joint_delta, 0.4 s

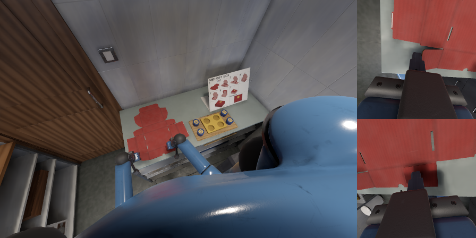R joints -17 -10 97 11 -70 16, 404 -75 24, 23 25 -94, 1 -97 -26, 0. L joints -4 -13 102 6 -76 5, 401 169 34, 23 -11 -97, 1 -99 12, 0. Torso joints 785. Base. Camera 92 -25 898, 51 -19 -84, -35 -94 0

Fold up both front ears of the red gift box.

R499503482503510499500 L462502547567466549501 T498 B500500500
